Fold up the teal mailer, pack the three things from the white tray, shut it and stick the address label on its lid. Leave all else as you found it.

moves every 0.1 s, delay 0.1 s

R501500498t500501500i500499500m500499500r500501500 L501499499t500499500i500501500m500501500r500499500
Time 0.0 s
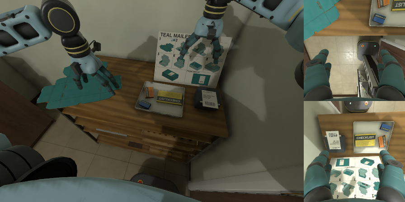C553 R546564356500600500403500522112t519434631i519566631m481566631r481434631e570523284 L449578327500600500598500478112t519566631i519434631m481434631r481566631e387536284

R501504498t500512500i500488500m500488500r500512500 L501504499t500488500i500512500m500512500r500488500
R501511498 L501511498
R501513498t500511500i500489500m500489500r500511500 L501513498t500489500i500511500m500511500r500489500
R501509498t500511499i500490499m500490499r500510499 Lt500489500i500511500m500511500r500489500
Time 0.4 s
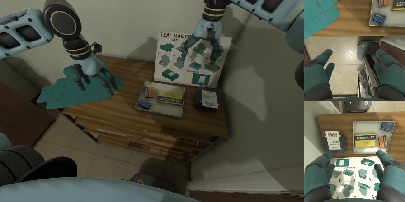C553 R546566356500600500403500522094t519445631i519556632m481556632r481444632e570523284 L449580327500600499598500478095t519555631i519444631m481444631r481556631e387536284

Rt500511500i500489500m500489500r500511500 Lt500489500i500511500m500511500r500489500
Rt500511500i500489500m500489500r500511500 L500500498t500489500i500511500m500511500r500489500
Rt500512500i500489500m500489500r500511500 Lt500489500i500511500m500511500r500489500
Rt500512500i500489500m500489500r500511500 Lt500489500i500511500m500511500r500489500
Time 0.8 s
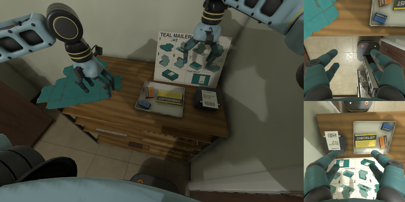C553 R546568356500600500403500522070t519458631i519544631m481544631r481456631e571523284 L449582327500600500598499478070t519542631i519456631m481456631r481544631e387537283

Rt500512500i500489500m500489500r500511500 Lt500489500i500511500m500511500r500489500
Rt500512500i500488500m500488500r500512500 Lt500488500i500511500m500511500r500489500
R502499497t500512500i500488500m500488500r500512500 L502499498t500488500i500512500m500512500r500488500
R502499496t500511500i500488500m500488500r500512500 Lt500488500i500512500m500512500r500488500
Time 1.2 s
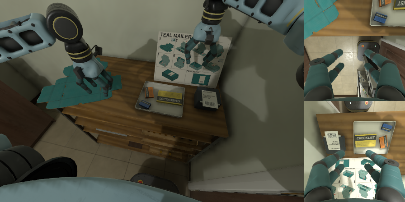C553 R546568356500600500403500522042t519473631i519531632m481531632r481469632e571523284 L449582327500600500598499478044t519528632i519468632m481468632r481532632e387537283

Rt500506500i500489500m500489500r500511500 Lt500494499i500512499m500512499r500488499
Rt500504500i500494500m500494500r500506500 Lt500495499i500506499m500506499r500494499
Rt500502499i500497499m500497499r500503499
Rt500506498i500493497m500493497r500507497 Lt500493498i500508497m500508497r500492497
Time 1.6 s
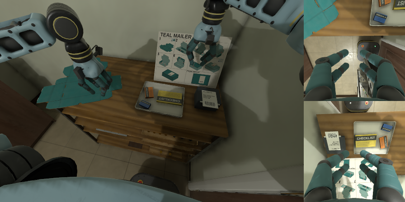C553 R546568356500600500403500522022t519482631i519520632m481520632r481480632e572523284 L449582327500600500598500478023t519519631i519479631m481479631r481521631e387537284

Rt500500499i500498500m500498500r500502500 Lt500499500i500502500m500502500r500498500
Rt500499500 Lt500494498i500511497m500511497r500489497 B500504500
Rt500497501 Lt500502501i500499501m500499501r500501501 B501510500
Lt500503501 B502518500
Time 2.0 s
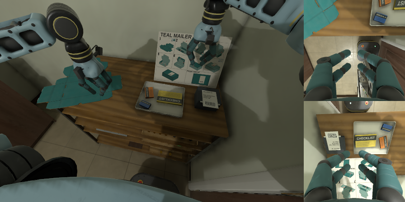C553 R546568356500600500403500522019t519483630i519518631m481518631r481482631e572523284 L449581327500600500598500478012t519514629i519486629m481486629r481514629e386537284

B502525501
R497500500 B503531501
B504537501
B504543501
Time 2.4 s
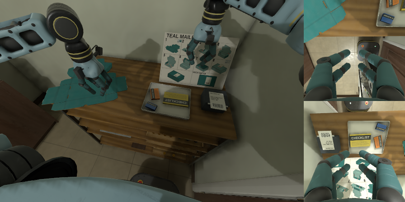C553 R546568356500600500402500522020t519482631i519518631m481518631r481482631e573523283 L449582327500600500598500478019t519518631i519483631m481483631r481517631e388537283

B504549502
B505554502
B505558502
B505561502
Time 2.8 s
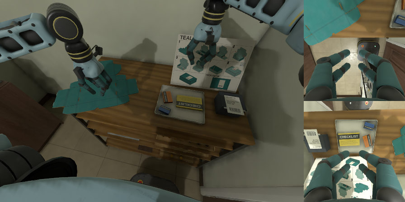C553 R546568356500600500402500522020t519482631i519518631m481518631r481482631e574523283 L449581327500600500598500478019t519518631i519483631m481483631r481517631e389537283

B506564502
B506566502
B506568502
B506568502
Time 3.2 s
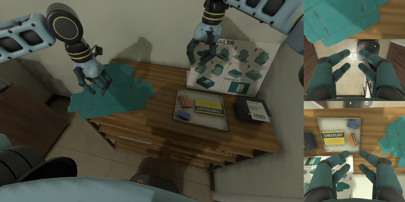C553 R546568356500600500403500522020t519482631i519518631m481518631r481482631e575523283 L449582327500600500598500478019t519518631i519483631m481483631r481517631e390537282

L500499498 B507568501
B506566502
B506565502
B506562502
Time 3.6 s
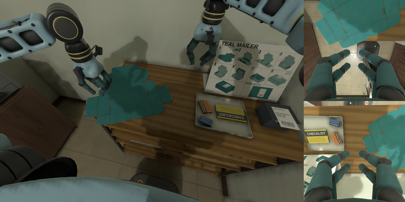C553 R546568356500600500403500522020t519482631i519518631m481518631r481482631e576523283 L449582327501600499598499478019t519518631i519483631m481483631r481517631e390537282

B506559501
B505555502
B504551502
B504545501
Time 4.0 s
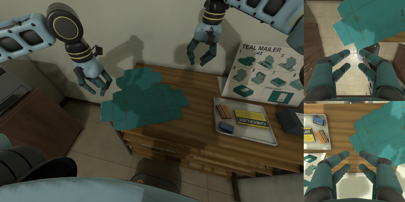C553 R546568356500600500403500522020t519482631i519518631m481518631r481482631e575523283 L449582326501600499598499478019t519518631i519483631m481483631r481517631e390537283

B504539501
B503533501
B502527501
B502520500
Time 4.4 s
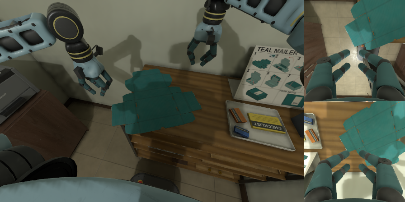C553 R546568355500600500403500522020t519482631i519518631m481518631r481482631e574523283 L450582326501600499598499478019t519518631i519483631m481483631r481517631e389537283

B501513500
B500506500
hold
hold
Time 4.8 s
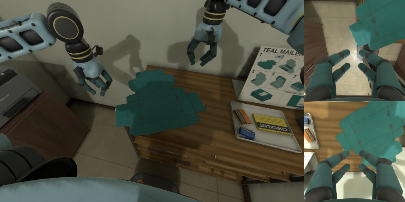C553 R547568355500600500403500522020t519482631i519518631m481518631r481482631e573523283 L450582326501600499598499478019t519518631i519483631m481483631r481517631e388537283

hold
hold
hold
R500498498 L500498499
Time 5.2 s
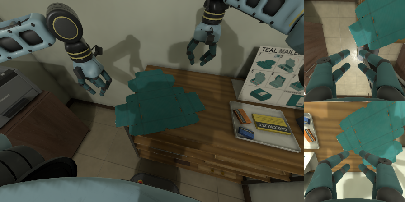C553 R546568356500600500402500522020t519482631i519518631m481518631r481482631e572523284 L449582327500600500598499478019t519518631i519483631m481483631r481517631e387537283

R502493498e499495501 L501493498e501493501
R502486498e499488501 L502485498e501485501
R502477498e498480501 L502477498e501477501
R500471498e496476501 L501470498e501473501
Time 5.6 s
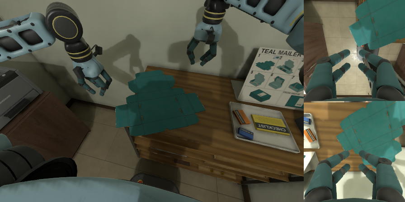C553 R546568356500600500403500522020t519482631i519518631m481518631r481482631e572524284 L449581327500600500598500478019t519518631i519483631m481483631r481517631e387538283

R500467498e495474501 L500467499e501472501
R500470498e496474501 L500469499e501472501
R501473498e498475501 L501472499e501473502
R502473498e498475501 L501473499e501473501
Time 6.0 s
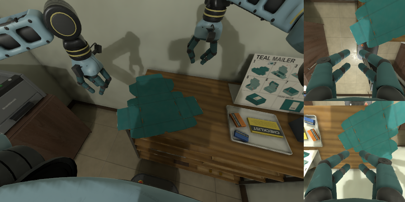C553 R546566356500600500403500522020t519482631i519518631m481518631r481482631e571524284 L449580327501600500598499478019t519518631i519483631m481483631r481517631e387538283

R502473498e498476501 L501473498e501473501
R501474498e498476501 L501474498e501474501
R500475498e498476501 L501474498e501474501
R500475498e498476501 L501475499e501474502
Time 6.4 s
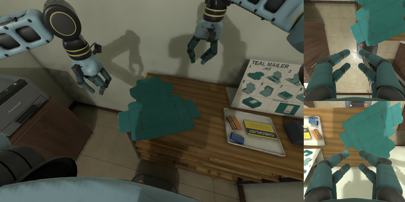C553 R546566356500600500403500522020t519482631i519518631m481518631r481482631e571524284 L449580326500600500598499478019t519518631i519483631m481483631r481517631e387537283

R501475498e499476501 L501475499e501474501
R501478498e500477501 L501478499e500475501
R502484498e501481501 L501483498e500479501
hold
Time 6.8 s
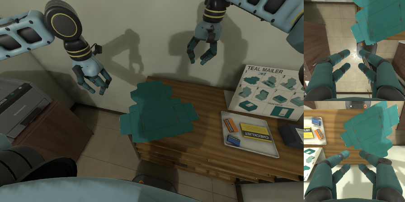C553 R546567356500600500402500522020t519482631i519518631m481518631r481482631e571524284 L449581327500600500598499478019t519518631i519483631m481483631r481517631e387538283

hold
R501499498
hold
hold
hold
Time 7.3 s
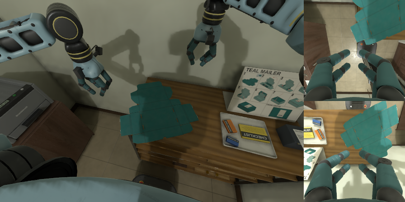C553 R546568356500600500403500522020t519482631i519518631m481518631r481482631e572523284 L449582326500600500598499478019t519518631i519483631m481483631r481517631e387537283

hold
R497502499501497503500
R489506501501492508500
R478511503503486515500e503506503
R466514506505479522500e504509503
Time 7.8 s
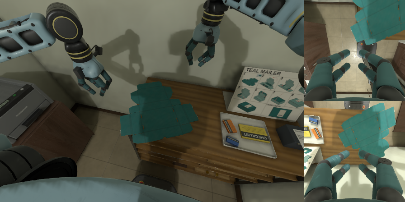C553 R544569356495600500402495517020t519482631i519518631m481518631r481482631e572524284 L449581327500600500598499478019t519518631i519483631m481483631r481517631e387537283

R455515508509474529500e507512503
R446513511514471536500e509516504
R441507514521471541500e513519504
R441499519528475545500e515521504
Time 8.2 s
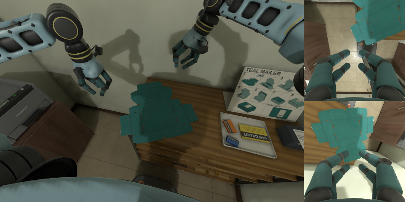C553 R527574360461592504409462485020t519482631i519518631m481518631r481482631e574527285 L449582326500600500598499478019t519518631i519483631m481483631r481517631e387537283

R447491526535482546500e517524503
R460485535540493545500e518527503
R479484544542506540500e520529501
R503491552541519531500e520530500
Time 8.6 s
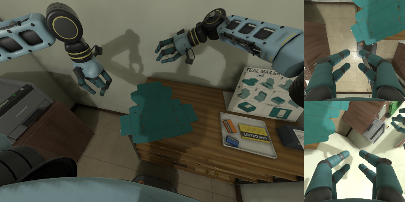C553 R508571370419555521443436448020t519482631i519518631m481518631r481482631e579534286 L449581326500600500598499478019t519518631i519483631m481483631r481517631e387537283

R527506556535531520500e520531498
R549529554527539507500e519532497
R565555544515543494500e519532495
R574581527501542482500
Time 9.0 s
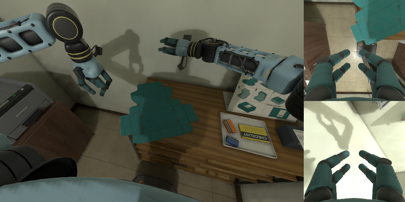C553 R516573390425520563438445444020t519482631i519518631m481518631r481482631e585544286 L449582326500600500598499478019t519518631i519483631m481483631r481517631e387537283

R575599507488536473500e516530493 Le501498501
R573603490481528467500e511527495
R567598477475519463500e507524495
R558588466472510463500e504519496
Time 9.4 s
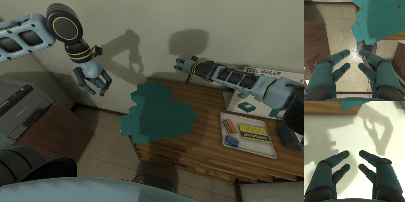C553 R542605394465545582408466479020t519482631i519518631m481518631r481482631e591554283 L449582326500600500598499478019t519518631i519483631m481483631r481517631e386537283

R547576458470503467500e502517497
R535564454470498474500e500513498
R526551455473495480500e500512498
R519537462478494485500e499509499
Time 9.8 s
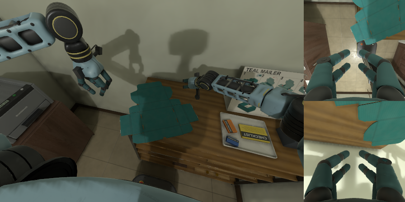C553 R558632381491577563401497489020t519482631i519518631m481518631r481482631e593560282 L449581326500600500598499478019t519518631i519483631m481483631r481517631e387537283

R515523474484495489500e497507501
R509511485490497493500e496505502
R505504493
hold
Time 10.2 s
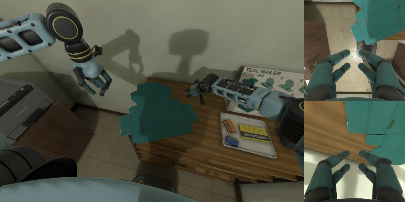C553 R563640373498588548402507483020t519482631i519518631m481518631r481482631e594562281 L449581327500600500598500478019t519518631i519483631m481483631r481517631e386537283

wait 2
L501500499
L501503500501503500500
L502508503502507499500
L503516507503514498500e500508503
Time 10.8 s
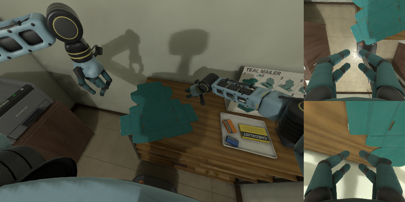C553 R564640373499588547402508483020t519482631i519518631m481518631r481482631e593562281 L449582327500600500597500478019t519518631i519483631m481483631r481517631e387537283

L504524512504521496500e499513503
L505533515506529496500e498518503
L504540517509536496500e497522501
L502546518512542497500e496523498
